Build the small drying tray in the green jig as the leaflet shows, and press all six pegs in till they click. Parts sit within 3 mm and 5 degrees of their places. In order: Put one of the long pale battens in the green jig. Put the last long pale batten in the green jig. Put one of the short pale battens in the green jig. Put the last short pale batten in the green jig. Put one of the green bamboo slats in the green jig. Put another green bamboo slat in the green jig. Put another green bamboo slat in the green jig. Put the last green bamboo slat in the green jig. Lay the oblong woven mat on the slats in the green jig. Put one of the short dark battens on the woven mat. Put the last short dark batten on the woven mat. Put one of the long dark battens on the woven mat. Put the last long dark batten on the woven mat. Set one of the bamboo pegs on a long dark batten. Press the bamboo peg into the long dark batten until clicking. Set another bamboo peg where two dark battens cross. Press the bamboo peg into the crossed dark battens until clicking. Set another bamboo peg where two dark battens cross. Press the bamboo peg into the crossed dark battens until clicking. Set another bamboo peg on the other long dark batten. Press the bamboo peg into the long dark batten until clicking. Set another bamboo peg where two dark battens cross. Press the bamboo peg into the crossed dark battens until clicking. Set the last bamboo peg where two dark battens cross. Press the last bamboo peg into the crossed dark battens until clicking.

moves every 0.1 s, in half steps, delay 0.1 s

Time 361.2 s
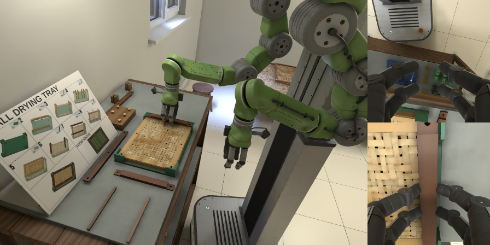C534 R499651480499600500524500597018t519483646i518517646m482517646r482483646e575594494 L554634398500600500493500400027t518521646i518479646m482478646r482522646e630588395

Rt500511496i500484494m500486495r500514495
Rt500507497i500489496m500491497r500508497
Rt500507498i500490497m500492498
Rt500506498i500492498m500494498r500507498 L498500500t500503500i500497500m500497500r500503500
Rt500502499i500497499m500498499r500503499 L488504499
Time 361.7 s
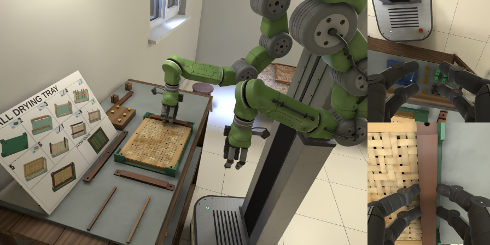C534 R499651480498600500524501597020t519482647i518518647m482517646r482482646e575594494 L554634398500600500493500400027t518522646i518478646m482478646r482522646e630588395

R500498500t500500499i500501500m500501500r500501500 L474508499
Rt500499500m500501500r500499500 L448516497
R500498500t500499500i500502500m500502500r500499500 L424524494
R500496500t500498500i500502500m500502500r500498500 L406524495500502500500
R500492500t500494500i500506500m500505500r500494500 L398522494500504500500
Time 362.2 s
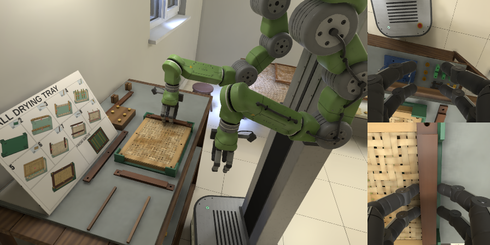C534 R499651480498600500525501597024t519480647i518520647m482520646r482480646e575594494 L539639397500600500492500400032t518524646i518476646m482475646r482524646e614595397

R500480500m500505500 L396518492500506502500
R502470500r500496500 L398514492500510502500
R506466503m500503500 L402510494500512502500
R510466503500504500500 L404510496500512502500
R523472508500518498500 L396510498500512502500
